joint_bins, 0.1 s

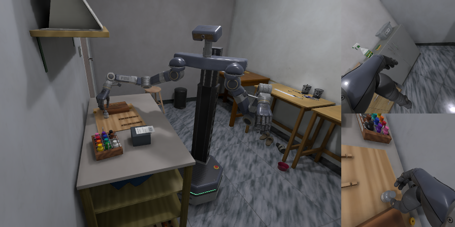R joints 86 70 -59 57 81 -75 -45, 434 -630 92, 0 0 -100, 99 10 0, 32, tips 15 24 124, 24 71 125, 7 70 126, -10 40 66, -22 40 59. L joints 99 37 -42 129 56 -99 -4, 341 419 172, 20 4 -98, -96 -17 -20, 96, tips 15 12 123, 21 -106 124, 4 -106 125, -13 -107 122, -28 -104 102. Torso joints 518. Base. Camera 1359 373 680, -81 -39 -44, -45 89 3

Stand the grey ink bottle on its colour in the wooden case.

128 125 127 129 126 131 128 66 128 129 128 128 127 128 128 127 128 128 128 128 128 128 128 128 128 128 128 128 128 128 255 128 128 128 128 128 128 128 128 128 128 128 128 128 128 128 128 128 128 128
